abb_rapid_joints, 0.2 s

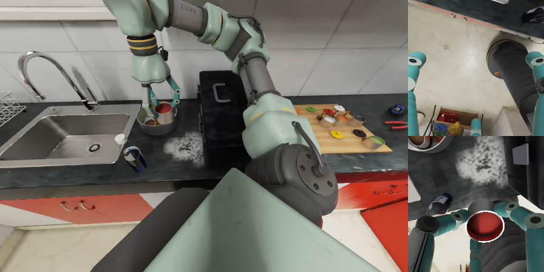R joints 110 47 -80 112 -119 137 17, 414 -230 295, 0 0 -100, -100 -1 0, 47, tips 0 -19 147, 33 18 148, -33 18 147. L joints 135 23 -113 63 -102 135 -103, 522 192 436, 0 0 -100, 0 -100 0, 142, tips 0 82 147, 71 -41 147, -71 -41 147. Torso joints 355. Base. Head -48 48. Camera 80 -59 548, 44 -50 -75, -74 -67 0
T_ROB_R: MoveAbsJ [110.5,47.3,-79.7,112.0,-118.7,137.0,17.5], vmax, fine, tool0;
T_ROB_R: g_MoveTo 46.8;
T_ROB_R: Set_thumb [0.0,-19.2,147.2];
T_ROB_R: Set_index [32.6,18.3,147.7];
T_ROB_R: Set_middle [-32.9,18.2,147.2];
T_ROB_L: MoveAbsJ [135.5,22.6,-113.0,62.7,-102.2,135.1,-103.3], vmax, fine, tool0;
T_ROB_L: g_MoveTo 142.1;
T_ROB_L: Set_thumb [0.0,82.0,146.6];
T_ROB_L: Set_index [71.1,-41.0,146.5];
T_ROB_L: Set_middle [-71.1,-41.0,146.5];
Set_torso [355.1];
Set_base [0.0,0.0,0.0];
Set_head [-47.9,48.0];

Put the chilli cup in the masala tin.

T_ROB_R: MoveAbsJ [110.6,47.4,-79.6,112.2,-118.6,137.1,17.6], vmax, fine, tool0;
T_ROB_R: g_MoveTo 31.9;
T_ROB_R: Set_thumb [0.0,-14.8,145.5];
T_ROB_R: Set_index [18.9,14.2,144.6];
T_ROB_R: Set_middle [-18.1,13.1,143.4];
T_ROB_L: MoveAbsJ [135.6,22.7,-112.9,63.0,-102.1,135.0,-103.0], vmax, fine, tool0;
Set_base [44.5,36.0,0.0];
